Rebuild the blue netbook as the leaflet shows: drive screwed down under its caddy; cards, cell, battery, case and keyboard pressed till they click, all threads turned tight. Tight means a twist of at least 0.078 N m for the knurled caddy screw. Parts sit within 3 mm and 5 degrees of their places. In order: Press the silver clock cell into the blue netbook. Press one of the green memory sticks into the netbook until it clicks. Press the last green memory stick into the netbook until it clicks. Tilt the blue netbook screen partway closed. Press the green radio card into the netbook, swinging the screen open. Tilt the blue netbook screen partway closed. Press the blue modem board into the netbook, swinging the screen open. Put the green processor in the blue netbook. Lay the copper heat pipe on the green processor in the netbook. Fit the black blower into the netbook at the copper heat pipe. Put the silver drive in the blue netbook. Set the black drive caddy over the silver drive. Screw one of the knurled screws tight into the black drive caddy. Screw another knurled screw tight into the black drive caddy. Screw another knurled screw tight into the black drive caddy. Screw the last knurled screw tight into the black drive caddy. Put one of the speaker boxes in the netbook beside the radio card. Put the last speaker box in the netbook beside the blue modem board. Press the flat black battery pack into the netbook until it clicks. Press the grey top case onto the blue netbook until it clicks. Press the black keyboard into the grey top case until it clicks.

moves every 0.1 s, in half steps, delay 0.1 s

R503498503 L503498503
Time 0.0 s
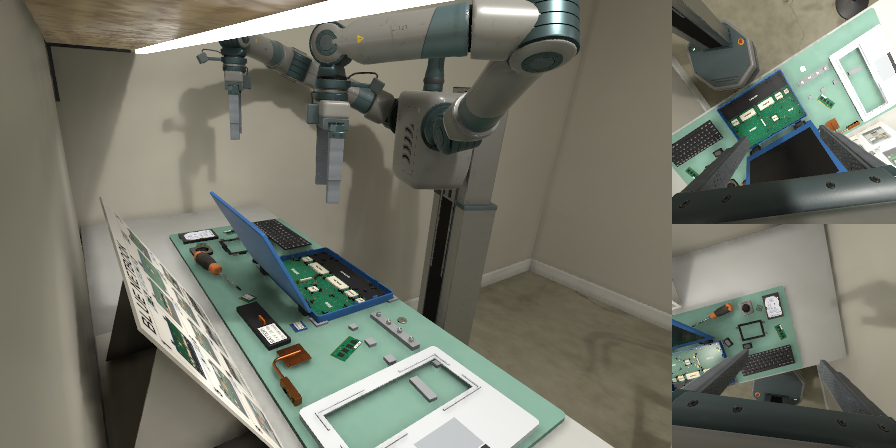C520 R428541538500600500481500598128e462486615 L498552437500600500519500402128e582477420

B501504504
B502513515
B503525529
B504537542
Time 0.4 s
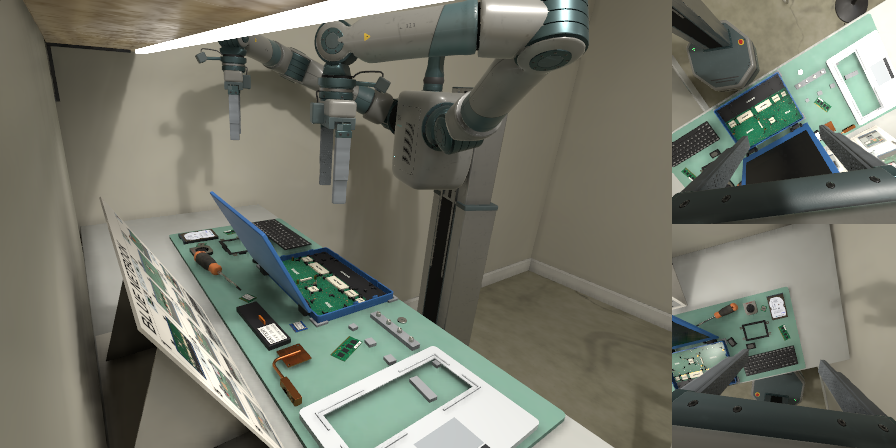C520 R429541531500600500478500598128e462486610 L502551432500600499522499403128e585477417

B505548552
L504502492 B506555560
B506557564
B506556564
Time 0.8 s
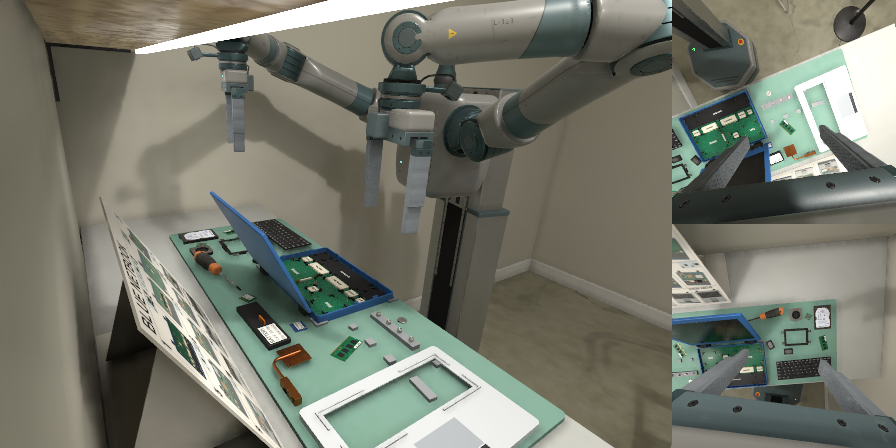C520 R442541483500600500462500593128e461486572 L530552397500600500538500407128e611477399

B505553560
B505547553
L501494508 B504537543
B503525530
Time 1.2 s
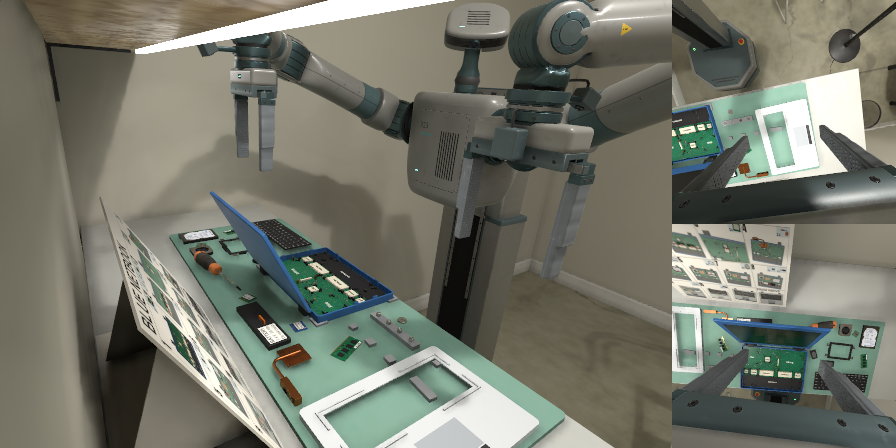C520 R463541438500600501447499585128e466486527 L564552368500600501553501415128e644477384

B502513515
hold
hold
hold
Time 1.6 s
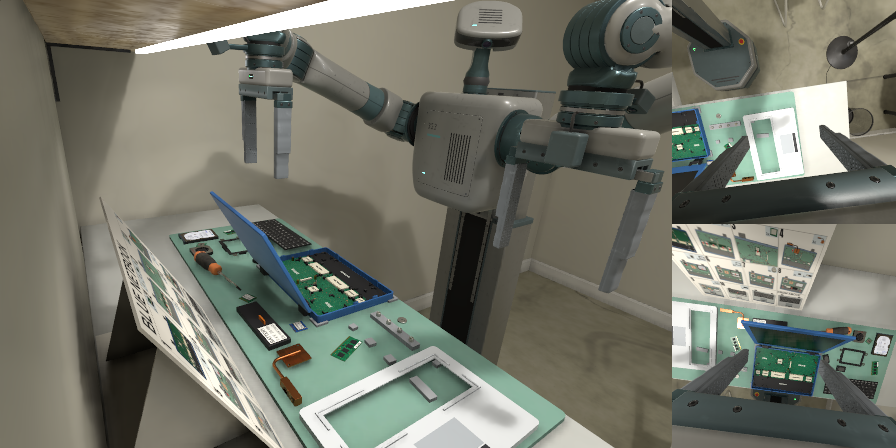C520 R468541429500600501444499583128e469486514 L572552363500600500556500417128e655476380

hold
hold
hold
hold
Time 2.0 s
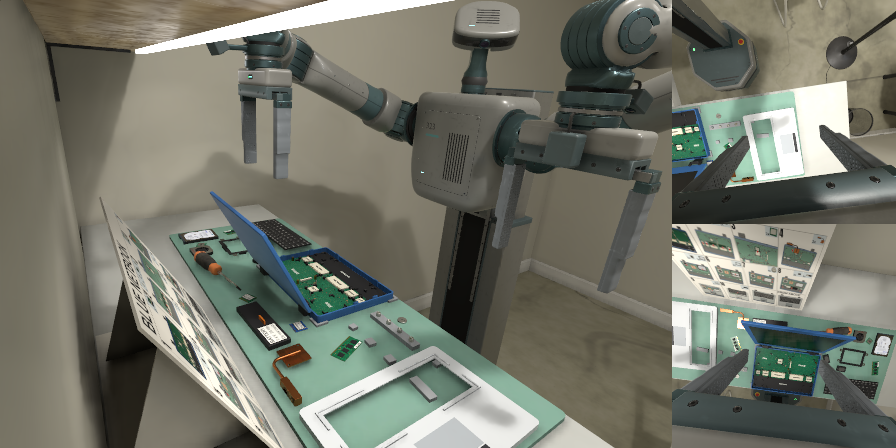C520 R469541429500600501444499583128e470486513 L572552363500600500556500417128e656477380

hold
hold
hold
hold
